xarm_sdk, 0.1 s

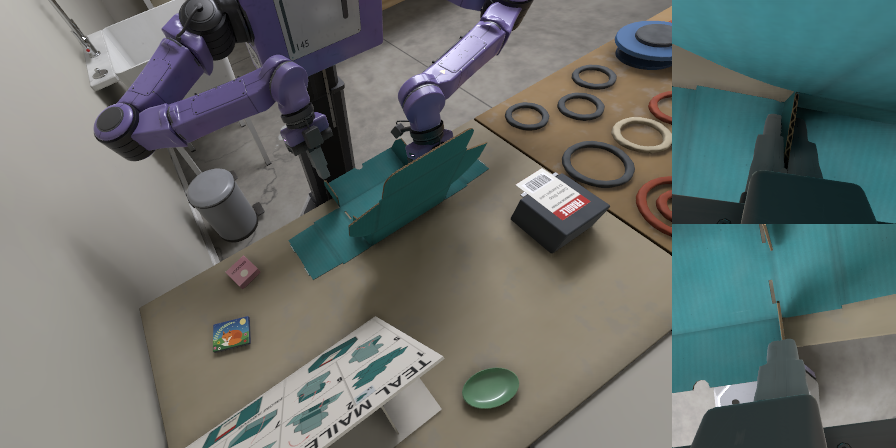R 387 -161 112, 37 3 -93, 9 -100 0, 0. L 516 68 39, 37 3 -93, 9 -100 0, 7. Base. Camera 890 -285 653, -55 13 -83, 44 88 -15
right.set_servo_cartesian([387.4, -160.6, 112.0, 180.0, -22.1, 5.3])
right.set_gripper_position(0)
left.set_servo_cartesian([516.3, 67.5, 39.5, 179.8, -21.7, 5.5])
left.set_gripper_position(60)
base.move(0.0, 0.0, 0.0)

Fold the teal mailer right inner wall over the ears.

right.set_servo_cartesian([387.7, -163.5, 89.0, 180.0, -21.2, 4.5])
right.set_gripper_position(1)
left.set_servo_cartesian([516.2, 68.4, 24.9, 179.9, -27.7, 4.9])
left.set_gripper_position(0)
